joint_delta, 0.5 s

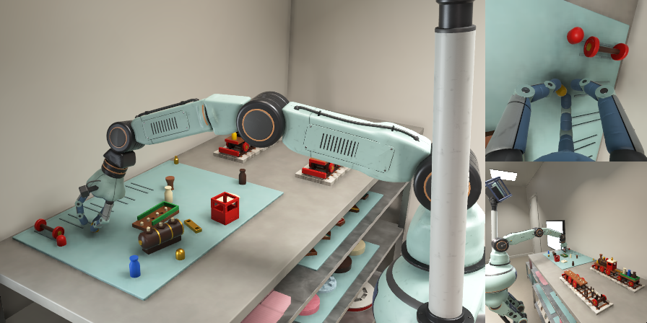R joints -13 66 37 12 48 29, 750 224 34, 33 26 -91, 89 -41 21, 19, tips 0 -18 147, 14 8 147, -16 9 147. Torso joints 286. Base. Camera -183 981 683, 50 -78 -39, -84 -54 1

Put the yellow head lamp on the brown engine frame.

R500501503501496499482t500503498i497498498m503497498
